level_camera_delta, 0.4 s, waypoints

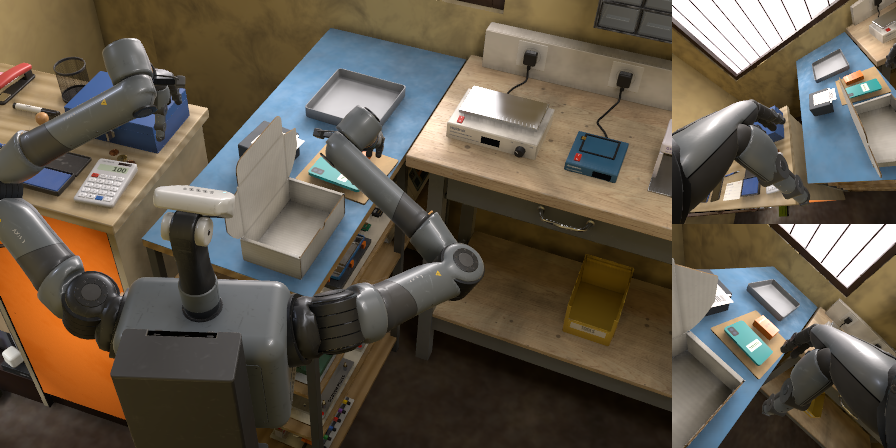R 30 1237 1475, -5 100 2, 25 0 97, 80, tips 17 1 125, 28 96 126, 6 98 125, -17 98 121. L -358 1003 1355, 0 100 0, -6 0 -100, 96, tips 17 13 122, 29 -106 123, 6 -107 125, -18 -107 121. Base. Camera 2282, -1 69 72, 100 2 0

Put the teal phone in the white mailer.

R459585635504530509501t500496499i500500499m500498500r500498500 L500500499 B500500500
